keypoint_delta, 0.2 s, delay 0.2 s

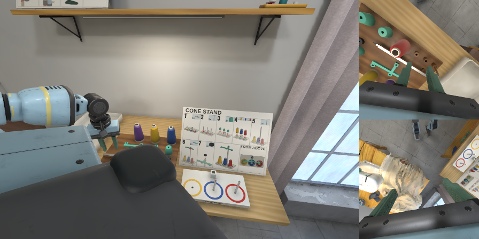R 381 139 2, 0 100 0, -61 0 80, 110. L -298 467 471, 0 100 0, -97 0 -26, 36. Base. Head 53 34. Camera 637, 0 56 83, 100 0 0

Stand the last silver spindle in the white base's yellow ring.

R500500500 L417517521503501487494501512 B500500500
